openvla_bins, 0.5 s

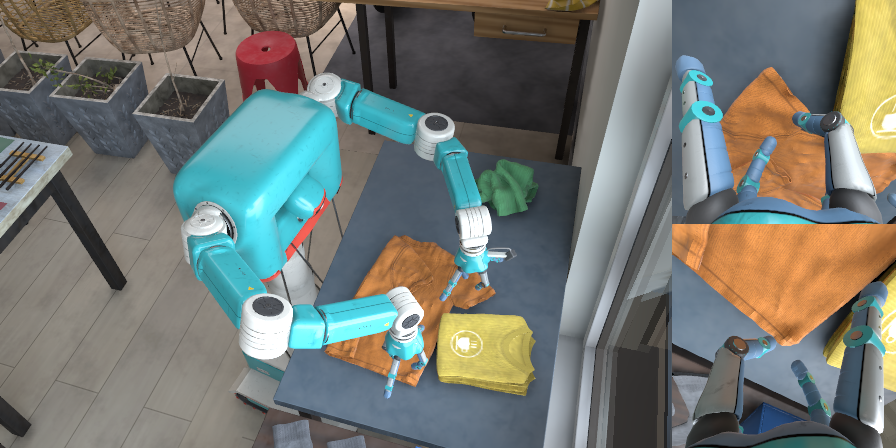R 158 313 1442, 11 66 74, 88 29 -39, 29, tips 0 -21 123, 92 0 112, 0 21 123, -96 0 108. L 338 141 1570, 14 68 72, 55 55 -62, 30, tips 0 22 123, 94 0 111, 0 -21 123, -93 0 111. Base. Camera 1369, -12 -66 -74

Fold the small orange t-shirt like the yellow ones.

144 132 142 127 125 124 58 128 128 128 128 128 128 128 128 128 128 128 128 138 131 145 131 146 147 60 128 128 128 128 128 128 128 128 128 128 128 128 128 128 128
